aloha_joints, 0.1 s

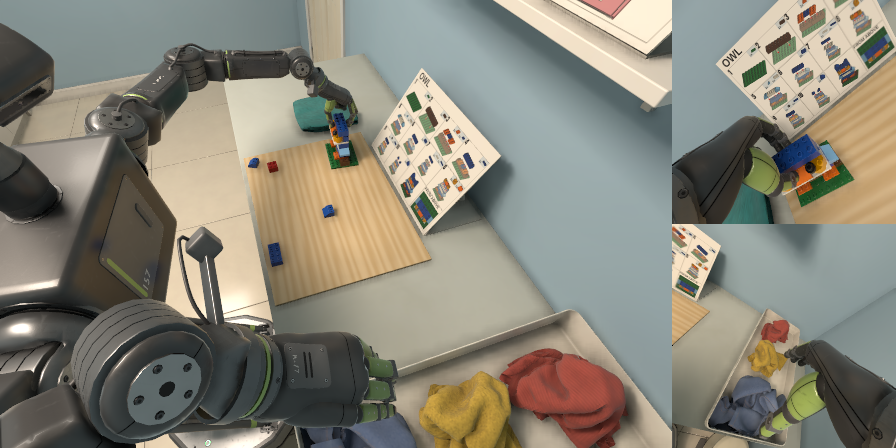R joints 3 124 27 128 -74 64 -128, 370 -261 414, 0 0 -100, 100 0 0, 96, tips 15 -12 123, 21 106 124, 4 106 125, -13 107 122, -28 104 102. L joints 64 77 -71 73 91 -45 -5, 518 547 144, 0 -3 -100, -100 -2 0, 35, tips 16 -22 125, 24 -72 126, 7 -73 126, -10 -43 56, -22 -41 51. Torso joints 436. Base. Camera 377 -349 820, 7 59 -80, 99 -16 -3
[1.123, 1.341, -1.246, 1.279, 1.590, -0.790, -0.086, 0.37, 0.016, -0.022, 0.125, 0.024, -0.072, 0.126, 0.007, -0.073, 0.126, -0.010, -0.043, 0.056, -0.022, -0.041, 0.051, 0.049, 2.173, 0.470, 2.238, -1.289, 1.113, -2.227, 1.00, 0.015, -0.012, 0.123, 0.021, 0.106, 0.124, 0.004, 0.106, 0.125, -0.013, 0.107, 0.122, -0.028, 0.104, 0.102, 0.436, 0.000, 0.000, 0.000]

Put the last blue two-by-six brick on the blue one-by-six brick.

[1.123, 1.340, -1.246, 1.278, 1.590, -0.789, -0.087, 0.45, 0.016, -0.018, 0.125, 0.024, -0.075, 0.126, 0.007, -0.076, 0.126, -0.010, -0.042, 0.059, -0.021, -0.039, 0.056, 0.049, 2.172, 0.469, 2.238, -1.289, 1.113, -2.227, 1.00, 0.015, -0.012, 0.123, 0.021, 0.106, 0.124, 0.004, 0.106, 0.125, -0.013, 0.107, 0.122, -0.028, 0.104, 0.102, 0.436, 0.000, 0.000, 0.000]
